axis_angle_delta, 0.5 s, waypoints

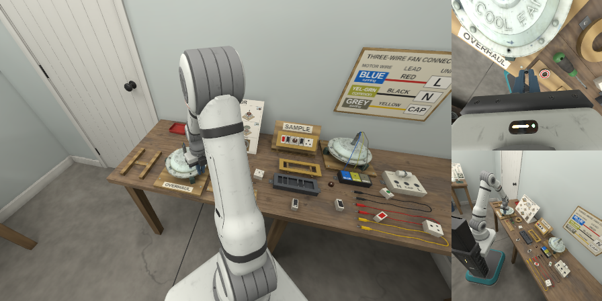R 493 -108 89, 1 1 -100, -4 -100 -1, 8. Base. Head -35 43. Camera -8 103 706, 60 -42 -68, -57 -82 0

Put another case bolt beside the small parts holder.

position: -12.4 -10.3 -2.0; rotation: -0.01 0.01 -1.00 32.8; gripper: 0.0
base: 0.0 0.0 0.0
